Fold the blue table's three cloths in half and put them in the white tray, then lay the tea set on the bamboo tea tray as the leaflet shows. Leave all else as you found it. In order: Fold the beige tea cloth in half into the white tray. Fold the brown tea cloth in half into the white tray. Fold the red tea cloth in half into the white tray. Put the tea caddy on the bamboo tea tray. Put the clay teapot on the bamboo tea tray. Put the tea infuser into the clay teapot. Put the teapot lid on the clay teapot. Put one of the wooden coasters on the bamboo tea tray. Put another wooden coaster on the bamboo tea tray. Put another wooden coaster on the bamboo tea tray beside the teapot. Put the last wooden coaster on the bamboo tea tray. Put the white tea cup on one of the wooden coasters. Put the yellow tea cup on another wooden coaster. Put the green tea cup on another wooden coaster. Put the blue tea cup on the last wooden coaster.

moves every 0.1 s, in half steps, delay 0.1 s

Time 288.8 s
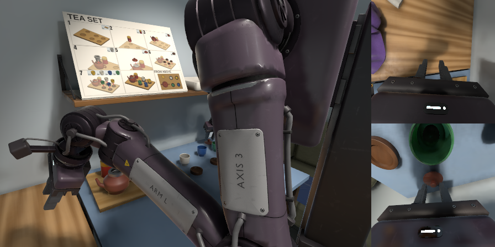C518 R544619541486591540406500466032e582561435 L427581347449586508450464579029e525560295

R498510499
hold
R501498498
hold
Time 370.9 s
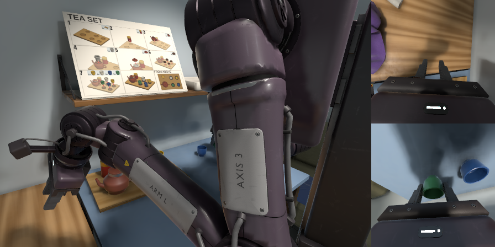C518 R551613511487591540405501468051e596563408 L427581347449586507450464579029e525560295

R476480417500486500500
R459484416499480502500
R445486413499476502500
R436490418500474500500
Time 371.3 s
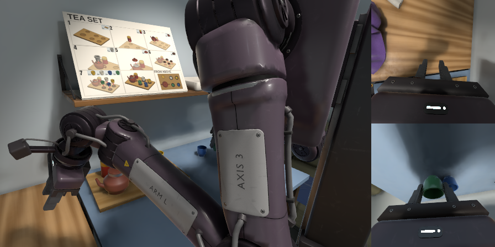C518 R545608492483591538409501458051e603560396 L427581346449586508450464579029e524560295

R430496426500472500500
R426500431500470500500e529494533
R423500432500468500500e519498540
R423500432499466502500e505502537
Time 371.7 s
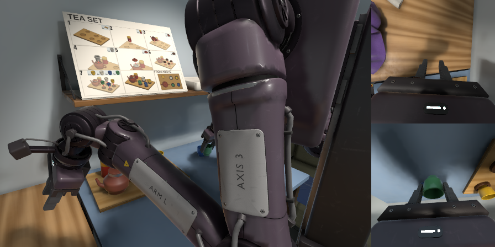C518 R530607475475591534421501439051e612557399 L427581347449586508450464579029e524560295

R423500432499466502500e492508536
R421500431499466502500
R421500433500468500500
R420502435500468500500
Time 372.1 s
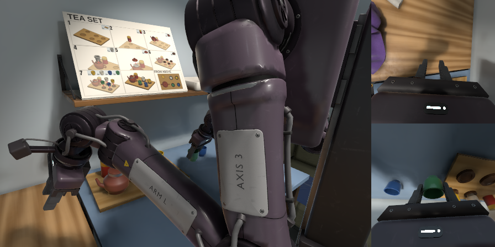C518 R512607460467591526439501421051e612558408 L427581347449586508450464579029e524560295

R416502438500468500500
R413502436499470502500
R414502439499470502500
R424502445499474502500
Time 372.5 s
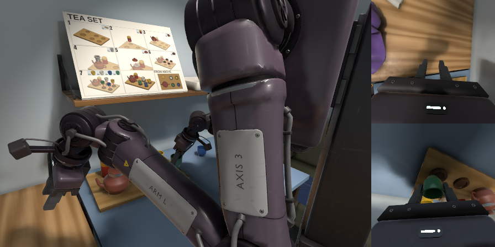C518 R493608446462591518459501409051e602562416 L427581347449586508450464579029e524560295

R433504454499478502500
R445506462500482500500
R455506469500486500500
R464508477500488500500
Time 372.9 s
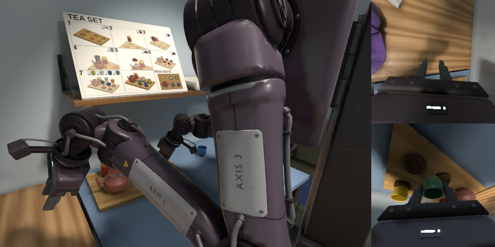C518 R477610436459591511476501403051e589564418 L427581346449586508450464579029e524560295

R469510481499490502500
R480508486499494502500
R490506493
R496502498
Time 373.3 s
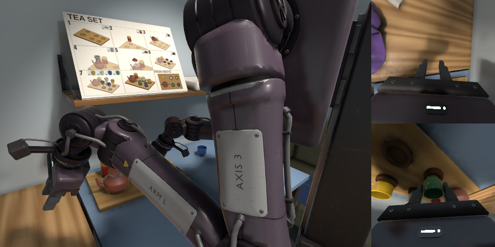C518 R470612431458591508483501401051e582564419 L426581346449586508450464579029e525560295

hold
hold
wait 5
R502500501
R502504501
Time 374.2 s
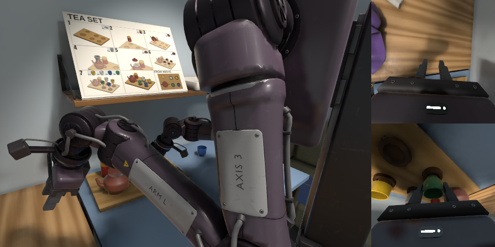C518 R469612431458591508483501401051e582564419 L427581346449586508450464579029e525560295

R502506501501500498500
R502506501
R502506501
R503506499
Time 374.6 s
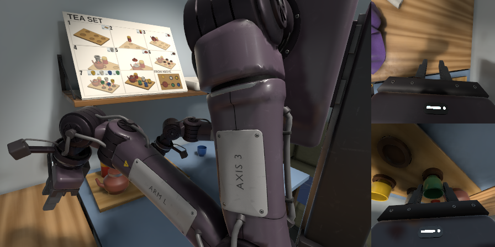C518 R469614431459591508483501401051e581564420 L427581346449586508450464579029e525560295

R503506499
hold
R503502499
hold
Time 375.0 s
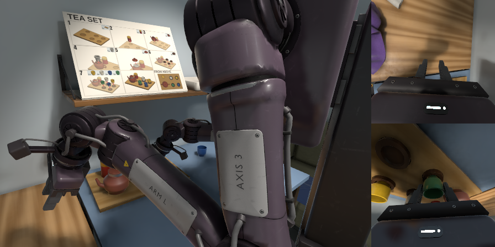C518 R469615431459591508483501401051e581564420 L427581346449586508450464579029e525560295

hold
R503502499500500500517
hold
hold
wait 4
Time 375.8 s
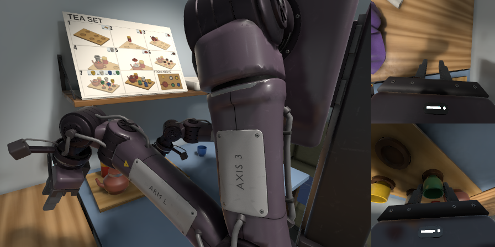C518 R469615431459591508483501401059e581564420 L427581346449586508450464579029e525560295

hold
R502498501
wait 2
R506494496
R512488492
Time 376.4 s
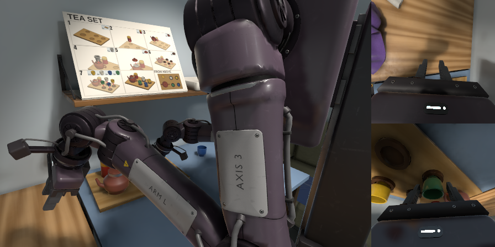C518 R469615431459591508483501401068e581564420 L427581346449586508450464579029e525560295

R523482493
R534478498
R544474505500504500500
R554474511501510498503
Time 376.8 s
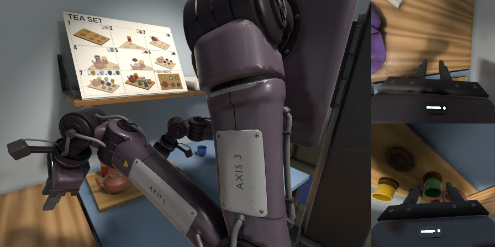C518 R475611430459591508483501401068e586564419 L427581346449586508450464579029e525560295

R567478526499518497500
R578482540496526498500
R577490553498530499500
R570498563500530500500
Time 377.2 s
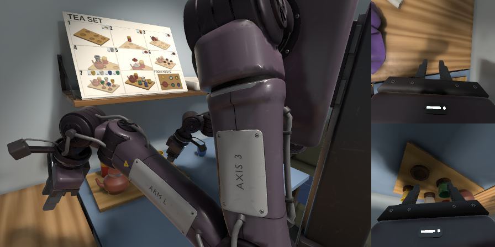C518 R490606437462591513467500405071e598563416 L427581346449586508450464579029e525560295

R565502569500528500500
R564502576500530500500
R563500579500530500500
R562502581503530499500
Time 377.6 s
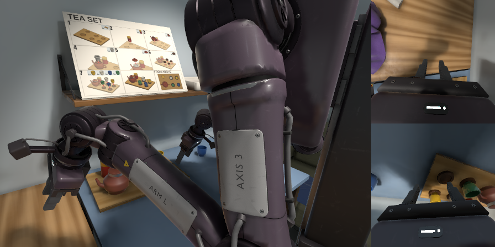C518 R504607453466591521447500415071e607560411 L427581347449586508450464579029e524560295

R559502582503528499500
R559502582500528500500
R559506582500528500500
R561508583502526501500
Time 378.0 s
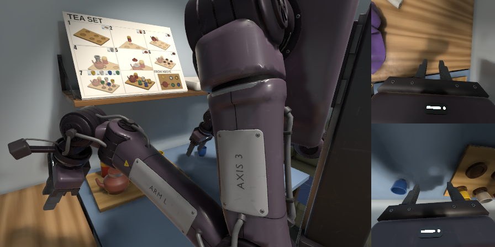C518 R518608472471591528430500429071e606560403 L427581347449586508450464579029e524560295

R559508584502526501500
R552512583502524501500
R536516571502518501500e487506529
R519520555503512499500e493504534
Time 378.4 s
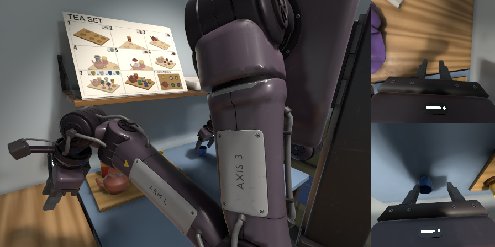C518 R529611490476591534418500443071e600562401 L427581347449586508450464579029e524560295

R502524543e491504533
R492526532e490504533
R490526522e494502528
R492524514e497500521
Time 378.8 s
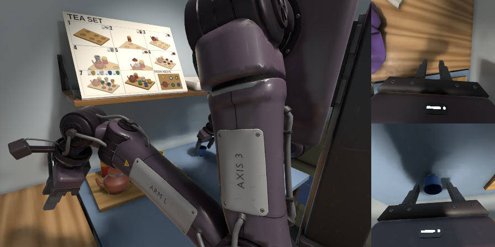C518 R529616499478591536416501446071e597563408 L427581347449586508450464579029e525560295

R497516507e499500513
R499508502e499500506
R500504500e498500504
Re499500502
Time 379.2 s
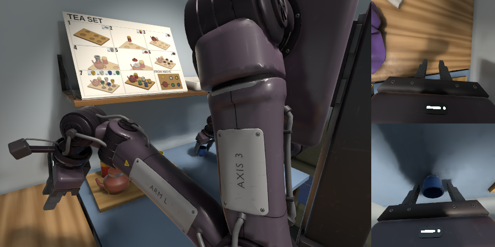C518 R528620501478591536416501446071e597563411 L427581347449586508450464579029e525560295

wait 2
R501498498500500500495
hold
R503498499500500500495
hold
R501500498499500502495
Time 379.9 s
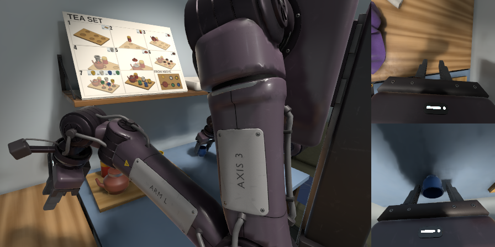C518 R528620501478591536416501446066e597563411 L427581347449586508450464579029e525560295

hold
R501498498500500500495
R501498498500500500495
R501498498500500500495
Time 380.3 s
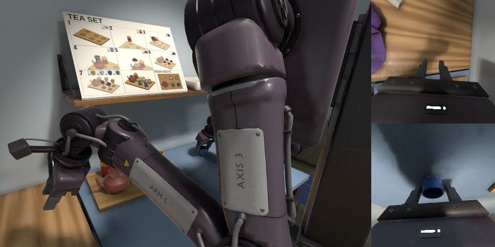C518 R528620501478591535416500446061e596563411 L427581347449586508450464579029e525560295

R501498498500500500495
R502498501500500500495
R502500501500500500495
R501500498502500501495
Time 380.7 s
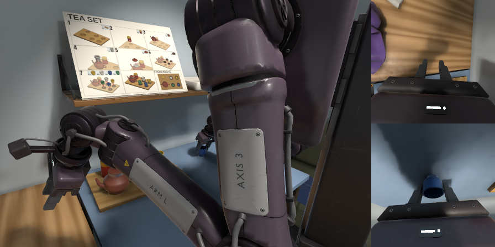C518 R528620501478591535416500446051e596563411 L427581347449586508450464579029e525560295

hold
R501500498500500500495
R501500498498500499504
hold
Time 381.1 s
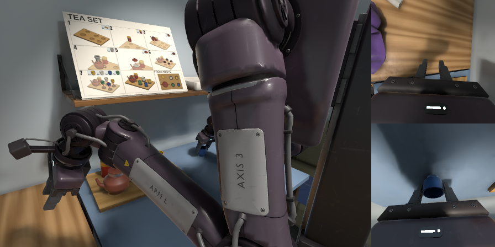C518 R528620501478591536416501446050e597563411 L427581347449586508450464579029e525560295

hold
R501490498
R501478498500500500500
R498466495
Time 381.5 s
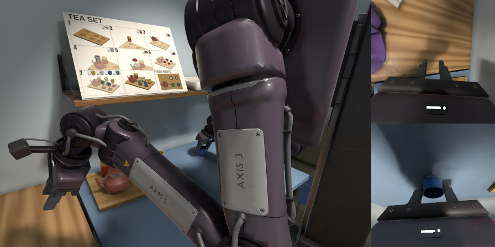C518 R528619501478591535416500446050e596563411 L427581347449586508450464579029e525560295

R491462485500496500500
R477464459500488500500
R460468433500480500500
R451478420500476500500
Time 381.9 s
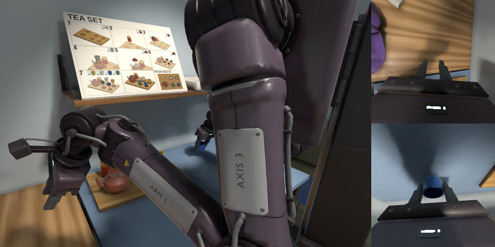C518 R525612496476591534418500443050e596563408 L427581347449586508450464579029e525560295

R448490417500474500500
R442496414499472502500
R440498411499470502500
R438498410500470500500
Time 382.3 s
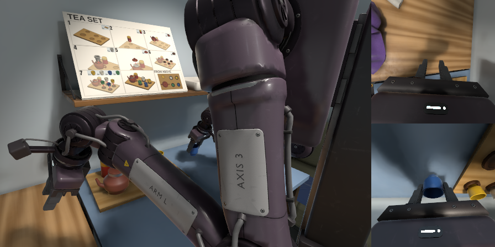C518 R513609478470591529431501428050e600562406 L427581346449586508450464579029e525560295

R441498414500472500500
R447498423499476502500
R455498435499482502500
R462502448500486500500
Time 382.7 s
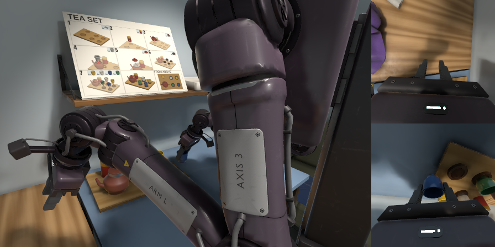C518 R500609459465591522448501415050e602562411 L427581347449586508450464579029e525560295

R467506456500488500500
R473508463499490502500
R477510470499490502500
R485510480500494500500
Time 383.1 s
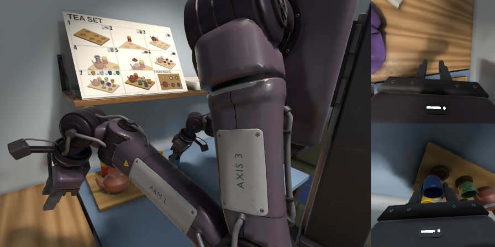C518 R492610449462591519456500410050e600562416 L427581347449586508450464579029e525560295

R492508488
R498504495
hold
hold
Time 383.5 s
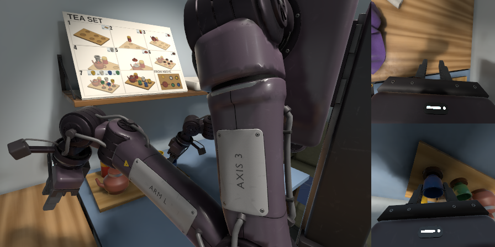C518 R489612446462591518458501409050e599562417 L427581347449586508450464579029e525560295

R501500498
R499500497
R501502498
R501504498
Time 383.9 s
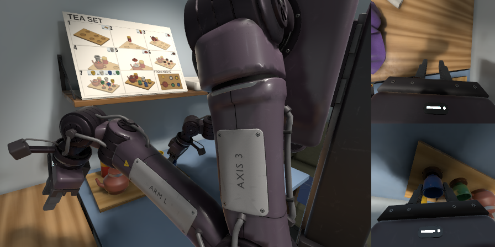C518 R489613446462591518458500409050e598562417 L427581347449586508450464579029e525560295

R503504499
R503502499
R503502499
hold
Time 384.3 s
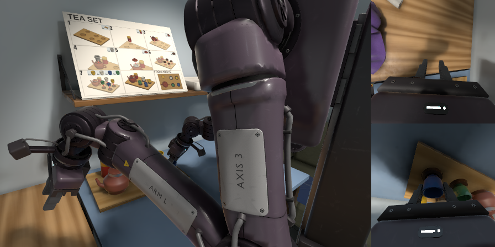C518 R489614446462591518458500409050e599562418 L427581347449586508450464579029e525560295

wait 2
R503502499
R503504499
R503504499
R502504501
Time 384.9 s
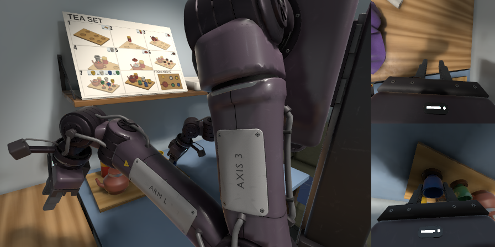C518 R489614446462591518458500409050e599562418 L427581347449586508450464579029e525560295

hold
hold
hold
R501502498501500498518
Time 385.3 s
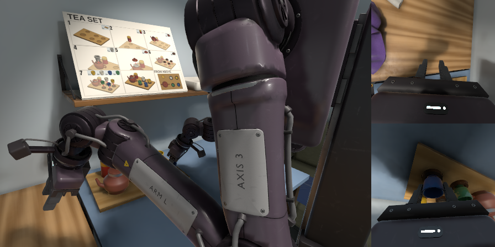C518 R489615446462591518458500409050e599562418 L427581346449586508450464579029e525560295

hold
R503502499500500500500
hold
hold
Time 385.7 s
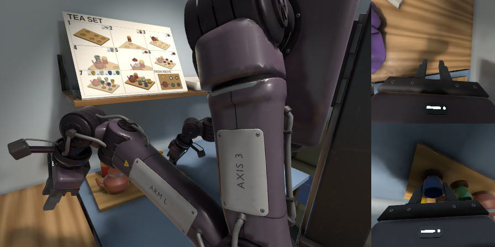C518 R489615446463591518458501409056e599562418 L427581347449586508450464579029e525560295

hold
R500498500
hold
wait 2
R507494494
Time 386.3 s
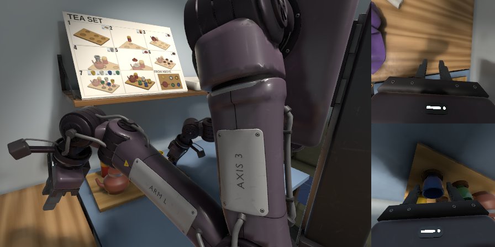C518 R489615446463591518458501409068e598562418 L427581347449586508450464579029e525560295

R513488491
R520480489
R525472489500500500505
R533468495500504500500
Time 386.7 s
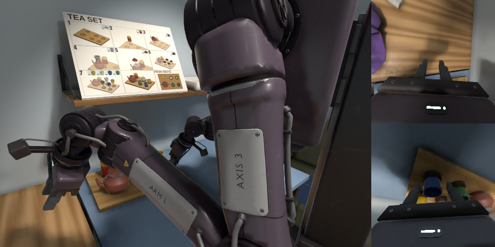C518 R492612444463591518458501409068e601562418 L427581347449586508450464579029e525560295

R542464504500508500511
R554460516499516502500
R566460528499524502506
R567466537500526500500
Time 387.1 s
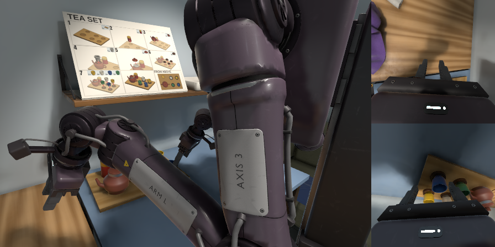C518 R502604446464591521450500413085e609559415 L427581347449586508450464579029e525560295

R563474540501524498506
R564480542500522500500
R563484544500522500506
R565486545502524501500
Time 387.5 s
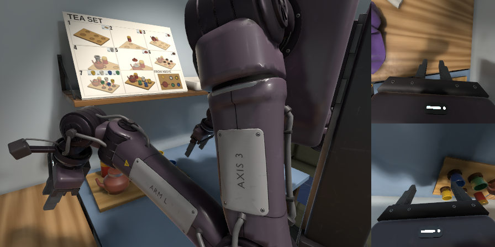C518 R517598455468591527435500424097e617556407 L427581347449586508450464579029e525560295

R564488547502522501503
R554494540501518498500
R540498529501514498500
R521498516
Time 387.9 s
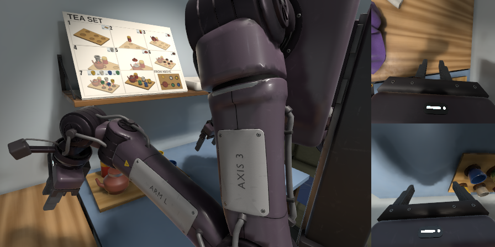C518 R529596464473591532424500435100e617554394 L427581346449586508450464579029e525560295

R506498505500502500500
hold
hold
R503500499
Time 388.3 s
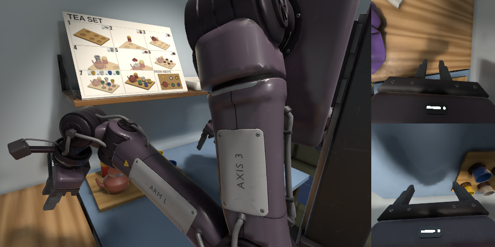C518 R531596466473591533423500436100e616554392 L427581347449586508450464579029e524560295

hold
hold
hold
hold
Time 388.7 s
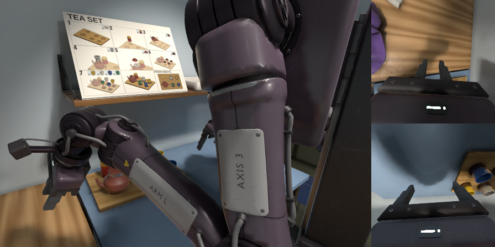C518 R531596466473591533423500436100e616554392 L427581347449586508450464579029e524560295

hold
hold
hold
hold
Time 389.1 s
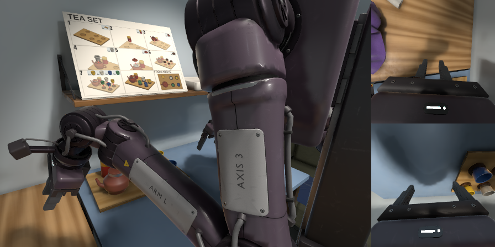C518 R531596465474591533423500436100e616554392 L427581347449586508450464579029e524560295

done
